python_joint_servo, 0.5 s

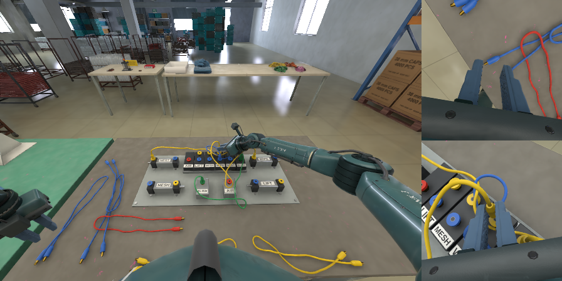R joints 67 28 -88 65 -79 25 -32, 652 -69 100, 50 62 -61, 78 -62 1, 11. L joints 22 111 -50 125 93 -59 -108, 269 450 152, -1 0 -100, 77 -64 -1, 24. Torso joints 427. Base. Head -2 39. Camera 115 -3 586, 78 -2 -63, -3 -100 0
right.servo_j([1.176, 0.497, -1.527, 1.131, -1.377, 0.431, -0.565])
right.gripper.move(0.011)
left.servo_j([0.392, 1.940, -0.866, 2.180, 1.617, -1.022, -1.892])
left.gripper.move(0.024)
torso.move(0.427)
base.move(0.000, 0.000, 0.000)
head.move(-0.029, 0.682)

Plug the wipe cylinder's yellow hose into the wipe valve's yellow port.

right.servo_j([1.144, 0.481, -1.506, 1.094, -1.355, 0.430, -0.620])
right.gripper.move(0.000)
left.servo_j([0.391, 1.936, -0.863, 2.177, 1.616, -1.026, -1.891])
head.move(-0.028, 0.682)
